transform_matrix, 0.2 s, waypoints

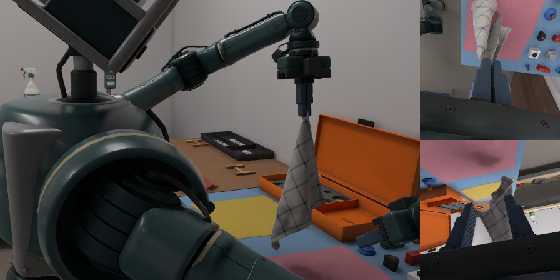R 516 -104 189, -1 78 -62, -100 -1 0, 39. L 517 144 384, 1 -16 -99, 100 -6 2, 2. Base. Camera -29 -638 526, 37 90 -23, 93 -37 3
right matrix: 0.001 -1.000 -0.007 0.516 -0.622 -0.006 0.783 -0.104 -0.783 0.003 -0.622 0.189; gripper: 0.039
left matrix: 0.063 0.998 0.008 0.517 0.984 -0.061 -0.165 0.144 -0.164 0.018 -0.986 0.384; gripper: 0.002
base: 0.000 0.000 0.000

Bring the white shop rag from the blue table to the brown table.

right matrix: 0.001 -1.000 -0.008 0.517 -0.593 -0.007 0.805 -0.096 -0.805 0.004 -0.593 0.189
left matrix: 0.160 0.987 0.009 0.517 0.973 -0.156 -0.169 0.144 -0.166 0.036 -0.986 0.384; gripper: 0.000
